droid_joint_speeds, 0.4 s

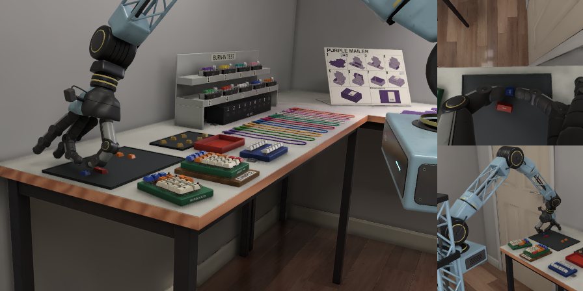R joints 14 48 2 90 30 45 -14, 811 -55 24, 10 36 -93, 94 -33 -3, 17, tips 0 -21 158, 30 124 157, 0 19 160, -30 124 157. Torso joints 456. Camera 286 900 340, 21 -95 -24, -97 -23 4

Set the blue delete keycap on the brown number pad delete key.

[0.00, 0.05, 0.01, -0.02, 0.00, -0.03, -0.03, 0.89, 0.000, 0.000, 0.000, 0.000, 0.000, 0.000, 0.000, 0.000, 0.000, 0.000, 0.000, 0.000, 0.000]
